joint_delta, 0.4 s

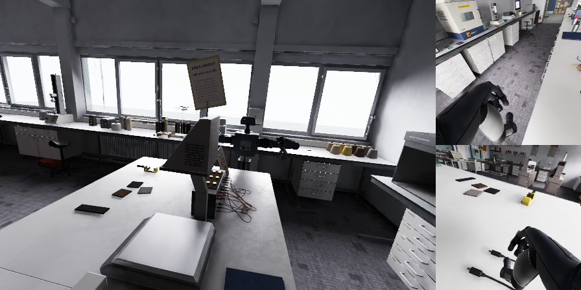R joints 89 67 -102 97 -139 70 -50, 616 -462 49, 46 11 -88, 24 -97 0, 6, tips 18 32 106, 18 62 108, 6 43 74, -10 40 66, -21 39 60. L joints 124 88 -101 130 -108 84 -78, 458 361 223, 31 -37 -88, -64 -76 10, 7, tips 18 -31 106, 18 -63 108, 7 -44 74, -10 -40 66, -22 -39 59. Torso joints 719. Base. Camera 2240 82 761, -95 -19 -25, -21 98 7

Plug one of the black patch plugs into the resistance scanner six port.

R468465497423498443494504t500497500i500503500m500500500r500500500l500500500 L499498499498499499501500t499500500i500500500m500501500r500500500l500500500 B500500500
